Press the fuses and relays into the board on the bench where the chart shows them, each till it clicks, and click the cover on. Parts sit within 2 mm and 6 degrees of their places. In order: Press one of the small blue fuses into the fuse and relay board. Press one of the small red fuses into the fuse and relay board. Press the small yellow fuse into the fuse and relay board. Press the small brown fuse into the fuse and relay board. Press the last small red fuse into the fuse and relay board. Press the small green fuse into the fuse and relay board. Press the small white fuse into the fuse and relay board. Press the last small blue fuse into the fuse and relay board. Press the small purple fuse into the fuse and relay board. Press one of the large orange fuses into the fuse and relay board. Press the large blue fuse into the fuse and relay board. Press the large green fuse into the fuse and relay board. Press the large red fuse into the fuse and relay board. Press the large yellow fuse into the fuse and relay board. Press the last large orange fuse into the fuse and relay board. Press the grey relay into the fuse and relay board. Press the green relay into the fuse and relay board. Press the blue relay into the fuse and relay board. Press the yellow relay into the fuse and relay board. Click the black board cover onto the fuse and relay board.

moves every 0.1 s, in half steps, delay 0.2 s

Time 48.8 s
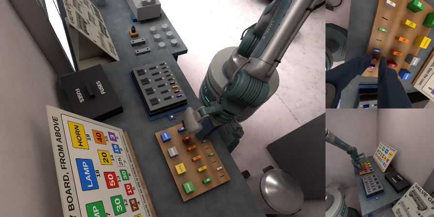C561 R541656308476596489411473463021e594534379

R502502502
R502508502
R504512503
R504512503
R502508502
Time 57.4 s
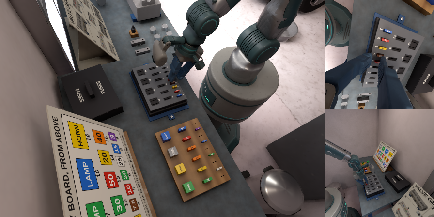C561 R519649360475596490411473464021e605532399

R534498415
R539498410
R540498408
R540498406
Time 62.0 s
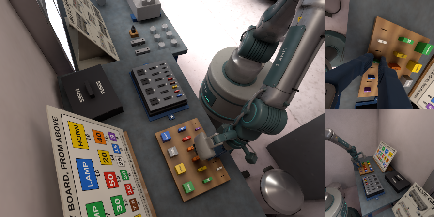C561 R549659290475596489411473464018e593538366

R502474502
R499458504
R497448507
R489448528
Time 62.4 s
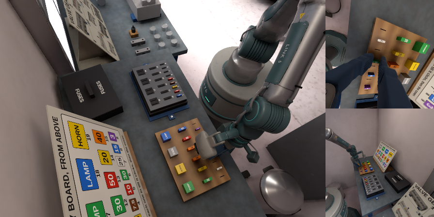C561 R548653291475596488411473464018e594537369

R478454553
R469470576
R462486591
R460496594502500500500
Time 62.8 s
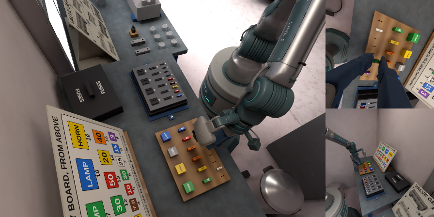C561 R543646303475596488411473464018e596534380

R460498594
R460498594
R459498596
R459498596502502500500
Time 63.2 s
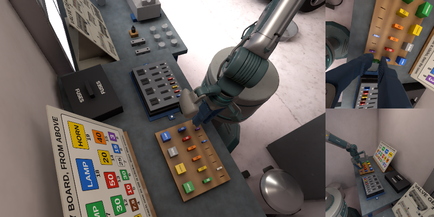C561 R535646320476596488411473463018e599532391

R459496596
R460498594
R460498594502500500500
R458498594
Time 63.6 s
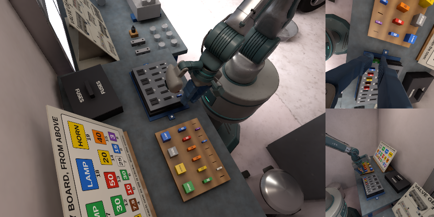C561 R526646340476596488411473464018e603532397

R460498594
R464498585
R470500572
R475502556
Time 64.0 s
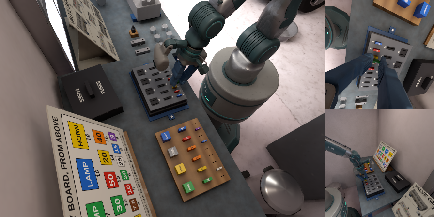C561 R517646359476596488411473464018e605532399

R482506543
R489510528
R495514515
R499512506
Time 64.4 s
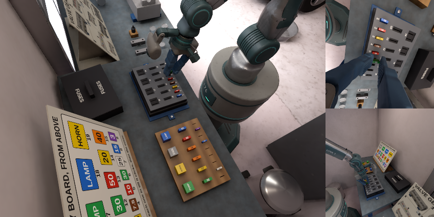C561 R512648369476596489411474464018e603532399

R502510502
R502506500
hold
R502500500
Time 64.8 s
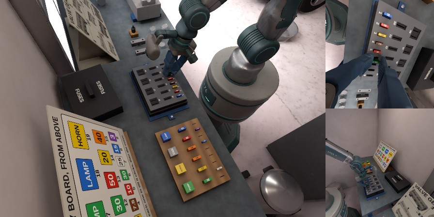C561 R512650370476596489411473464018e601532398

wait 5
R502498498
hold
hold
hold
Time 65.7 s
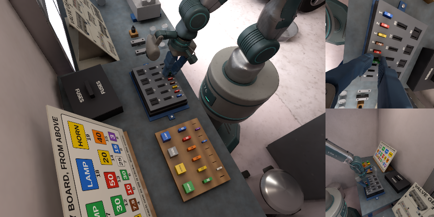C561 R512650369476596489411473464018e601532398

R502500500500500500490
R502504500
R502508500
R502510502
R502510502
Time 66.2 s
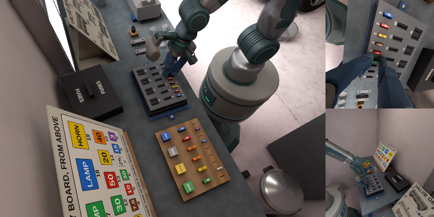C561 R512651369476596490411474464017e600532398

R502512500
R502516500
R502520500
hold
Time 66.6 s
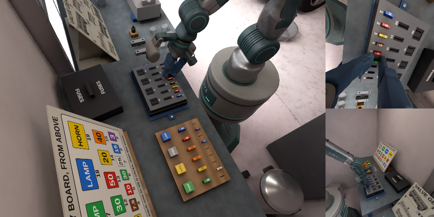C561 R512652369475596489411473463017e599532397

hold
hold
R502504500500500500510
R502498500500500500504
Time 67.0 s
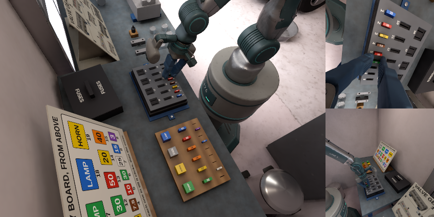C561 R512653369475596490411473463017e599532397

R502496500
R507498503
R504488503
R504480503
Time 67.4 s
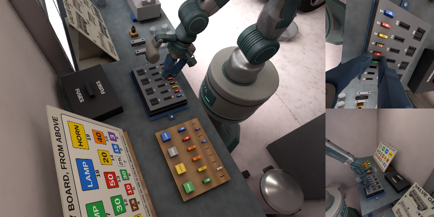C561 R512653369475596490411473463021e599532397

R507478503
R515486505
R515496505
R509502504
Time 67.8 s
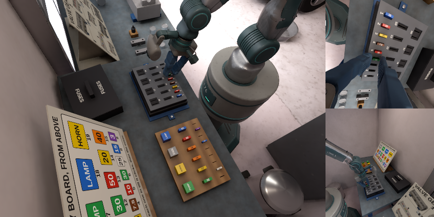C561 R514650370475596490411473463021e603532399

R506508501
R504512501
R502514500
R502516500
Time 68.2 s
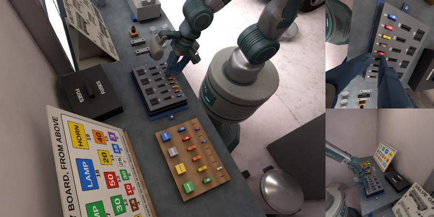C561 R515651370475596490411473463021e603532399

hold
hold
R504502501
R505490495
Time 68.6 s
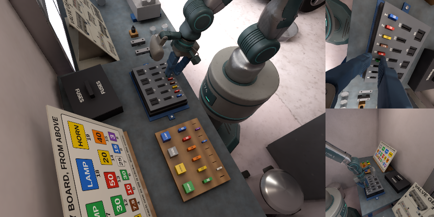C561 R515651370474596489411472463021e603532399

R513482476
R521480455
R529488434
R534494419
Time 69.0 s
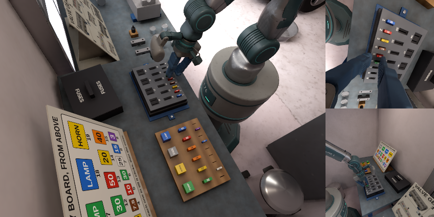C561 R517649365475596490411473463021e605532399

R539496410
R541498404
R541498400
R544498398
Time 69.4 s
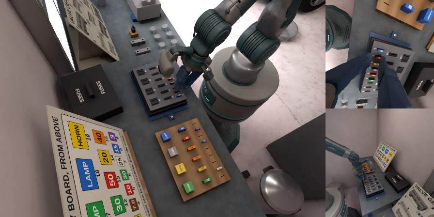C561 R525648347475596490411473463021e604532398

R543498400
R543500400
R541498400
R541498400
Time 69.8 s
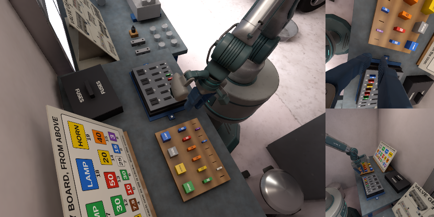C561 R534648325475596490411473463021e599532391

R541498400
R543498400
R543498400
R541498402
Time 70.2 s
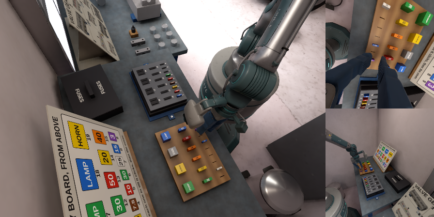C561 R543648304475596490411473463021e596534380

R537502413
R530506426
R525512446
R518518461
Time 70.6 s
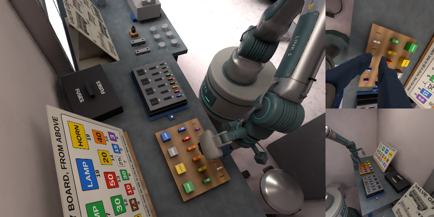C561 R551649283475596490411474463021e594538367

R510520478
R506518489
R502514498
R502510502
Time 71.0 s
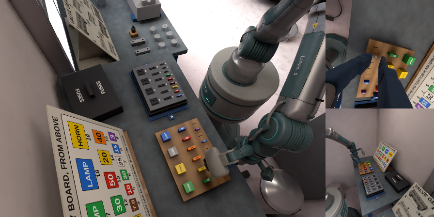C561 R553654278476596490411474464021e594540361

R502504502
R502502502
hold
hold
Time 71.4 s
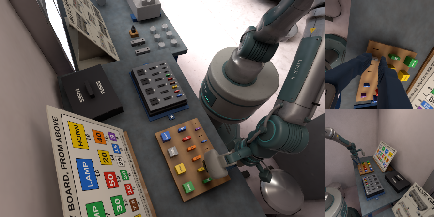C561 R553655278476596489411474463021e593540360

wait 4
R501496504
hold
hold
hold
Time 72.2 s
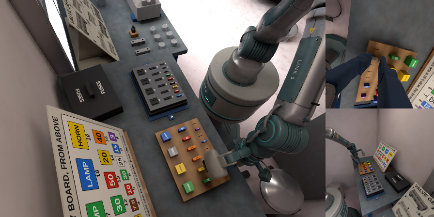C561 R553655279476596489411474463021e593540360

R502504502
R502510502
R504512503
R504512501
R502508502
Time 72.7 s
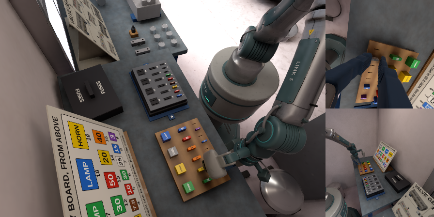C561 R553658279476596489411474463021e593541359

R502506502
hold
hold
R502498502498500502492
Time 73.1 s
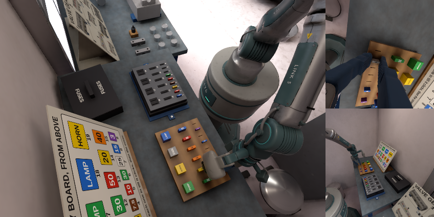C561 R553659279476596489411474463021e593541358

hold
R502496502500500500500
hold
R502498502
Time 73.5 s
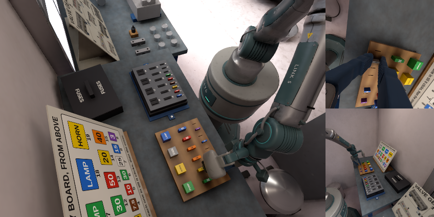C561 R553659279475596489411473464018e593541359

R502498502500500500495
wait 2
R502484502
R502470502
R501456504
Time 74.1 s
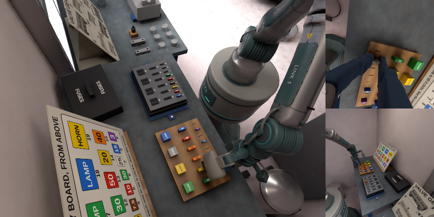C561 R553659279476596489411473464018e593541359

R498448512
R487448534
R474456560
R464472583
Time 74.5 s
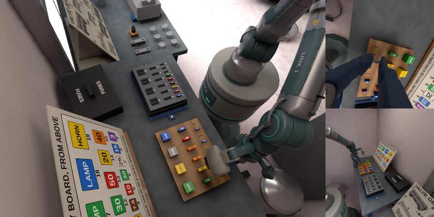C561 R551648283476596489411473463018e595538366

R460488594
R459496600
R458498602
R458498602
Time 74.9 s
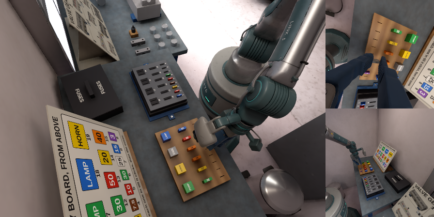C561 R542646303476596488411473464018e596534380

R456498602
R456498602
R457498600
R459498600
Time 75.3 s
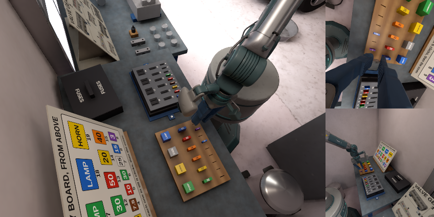C561 R533646324476596488411473464018e599532391

R458496602
R456496602
R456498602
R457498600
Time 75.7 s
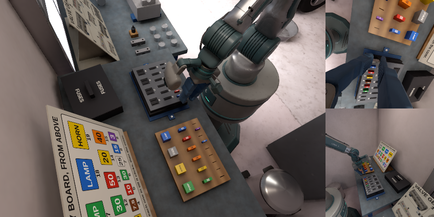C561 R524646343476596488411473464018e604532398

R459498598
R461498588
R467500577
R474502560
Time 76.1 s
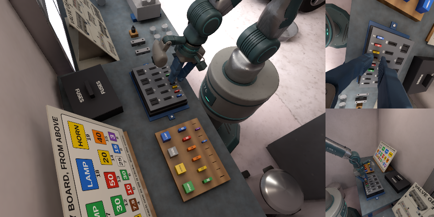C561 R515646363475596488411473464018e605532399

R479504547
R486510530
R492514519
R499512508
